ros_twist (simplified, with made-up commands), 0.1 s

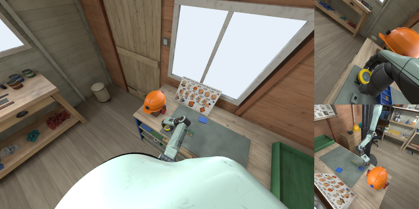R 395 -384 58, 0 1 -100, 97 25 0, 49, tips 19 22 148, 31 90 150, 8 90 150, -13 49 78. Base. Head -36 52. Camera 91 -45 980, 50 -36 -78, -59 -81 0

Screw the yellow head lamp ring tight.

twist: {linear: {x: -0.005, y: -0.001, z: -0.001}, angular: {x: -0.06, y: 0.05, z: -1.35}}
gripper: {position: 0.033}
thumb: {thumb_x: 0.000, thumb_y: 0.000, thumb_z: 0.000}
index: {index_x: 0.000, index_y: 0.000, index_z: 0.000}
middle: {middle_x: 0.000, middle_y: 0.000, middle_z: 0.000}
ring: {ring_x: 0.000, ring_y: 0.001, ring_z: -0.013}
cmd_vel: {linear: {x: 0.000, y: 0.000}, angular: {z: 0.00}}
head: {pan: 0.00, tilt: 0.00}
